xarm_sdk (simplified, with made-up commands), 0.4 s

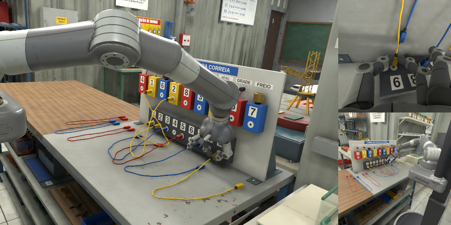R 751 -249 58, 33 25 -91, -15 97 21, 7, tips 0 -14 174, 30 94 177, 0 16 176, -30 95 176. Base. Camera -18 -828 467, 65 71 -27, 75 -65 9
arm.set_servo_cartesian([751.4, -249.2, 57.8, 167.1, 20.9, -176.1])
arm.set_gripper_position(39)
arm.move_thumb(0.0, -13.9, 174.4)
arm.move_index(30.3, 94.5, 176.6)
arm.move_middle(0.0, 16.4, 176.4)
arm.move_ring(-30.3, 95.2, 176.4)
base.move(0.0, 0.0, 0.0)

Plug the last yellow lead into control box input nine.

arm.set_servo_cartesian([757.8, -250.2, 67.9, 167.2, 21.1, -176.0])
arm.set_gripper_position(0)
arm.move_thumb(0.0, 14.8, 158.4)
arm.move_index(30.3, 94.3, 176.7)
arm.move_middle(0.0, -28.6, 148.4)
arm.move_ring(-30.3, 95.1, 176.5)
base.move(0.1, 0.0, 0.0)
